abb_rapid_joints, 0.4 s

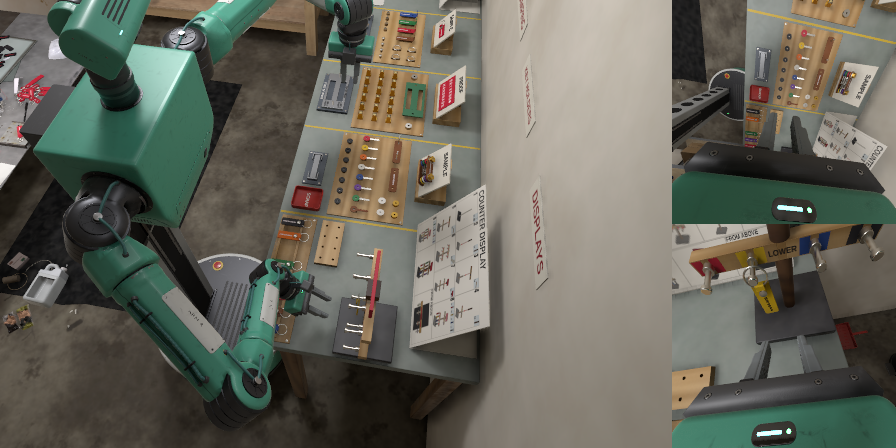R joints 65 34 -123 118 -1 -79 -63, 478 -138 90, 72 0 -70, 0 -100 0, 40. L joints 88 74 -70 121 99 -105 -42, 456 377 460, -1 0 -100, 100 0 -1, 21. Torso joints 829. Base. Camera 578 -593 1299, -8 51 -85, 99 17 1
T_ROB_R: MoveAbsJ [64.8,34.2,-122.6,117.6,-1.0,-79.0,-63.2], vmax, fine, tool0;
T_ROB_R: g_MoveTo 39.7;
T_ROB_L: MoveAbsJ [87.5,73.7,-70.2,120.9,98.7,-105.4,-41.6], vmax, fine, tool0;
T_ROB_L: g_MoveTo 20.9;
Set_torso [829.0];
Set_base [0.0,0.0,0.0];

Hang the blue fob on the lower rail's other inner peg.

T_ROB_R: MoveAbsJ [68.4,38.0,-121.5,121.1,17.5,-71.5,-70.1], vmax, fine, tool0;
Set_base [0.1,-0.1,0.0];
